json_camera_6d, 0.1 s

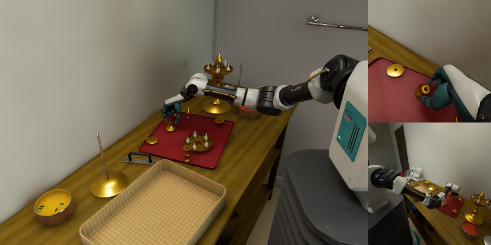R -61 -9 1274, -11 94 33, -90 -23 38, 23, tips 15 20 124, 15 73 125, 7 44 74, -10 40 66, -21 39 60. Base. Camera 728, -2 -84 -54
{"arm": {"position": [-0.061, -0.009, 1.274], "rotation": [-0.430, 0.251, -0.867, -0.896, -0.235, 0.376], "gripper": 0.023, "thumb": [0.015, 0.020, 0.124], "index": [0.015, 0.073, 0.125], "middle": [0.007, 0.044, 0.074], "ring": [-0.010, 0.040, 0.066], "little": [-0.021, 0.039, 0.060]}, "base": [0.000, 0.000, 0.000]}

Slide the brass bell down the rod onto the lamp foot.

{"arm": {"position": [-0.064, 0.004, 1.280], "rotation": [-0.430, 0.252, -0.867, -0.896, -0.235, 0.376], "gripper": 0.024, "thumb": [0.015, 0.020, 0.124], "index": [0.015, 0.073, 0.125], "middle": [0.006, 0.044, 0.074], "ring": [-0.010, 0.040, 0.066], "little": [-0.021, 0.039, 0.059]}, "base": [0.000, 0.000, 0.000]}
